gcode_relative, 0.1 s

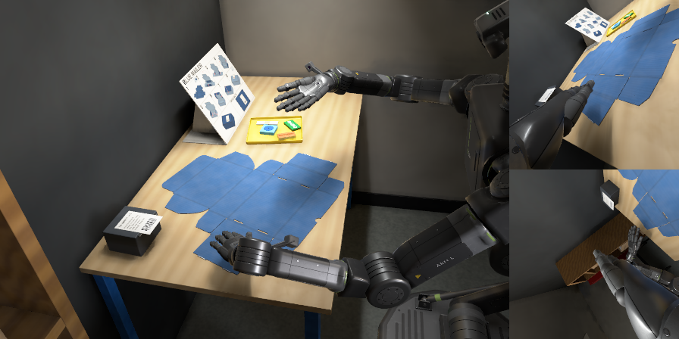R 546 -99 1206, 13 61 78, 53 62 -58, 29, tips 56 104 74, 27 140 101, 5 155 100, -17 145 97, -40 123 85. L 625 290 841, 11 -13 -98, -61 77 -17, 28, tips 55 -104 74, 26 -140 101, 4 -154 102, -18 -145 97, -40 -123 85. Base. Camera 328 971 1649, 27 -78 -57, -96 -27 -9

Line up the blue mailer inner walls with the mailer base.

T1 G91 G1 X16.8 Y-17.2 Z-2.9 A9.7 B9.8 C1.5 S28.8
T2 G91 G1 X0.0 Y0.0 Z0.0 A0.0 B0.0 C0.0 S28.0
